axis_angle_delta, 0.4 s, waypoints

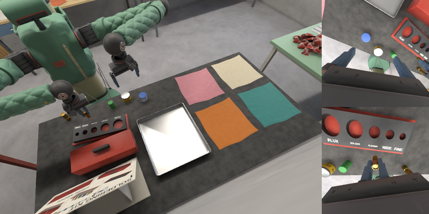R 637 -34 109, 0 0 -100, 0 -100 0, 17. L 678 248 228, 0 0 -100, 0 -100 0, 110. Base. Camera 1252 117 805, -48 25 -84, 57 82 -8

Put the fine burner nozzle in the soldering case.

right position: 3.7 -9.4 -0.4; rotation: -0.87 -0.49 0.04 0.2; gripper: 1.3
left position: 0.0 0.0 0.0; rotation: 0.62 -0.79 0.03 0.1
